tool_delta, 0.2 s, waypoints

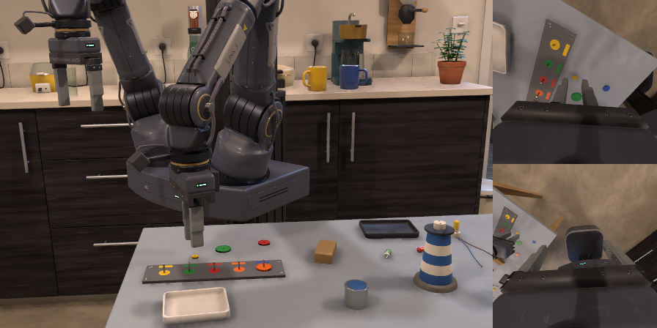R -323 121 971, 0 100 0, -74 0 67, 110. L -97 334 804, 0 100 0, -39 0 92, 26. Camera 374, -1 25 97, 100 2 0

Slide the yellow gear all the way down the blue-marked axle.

R500500500500500500500 L500500502500500500500
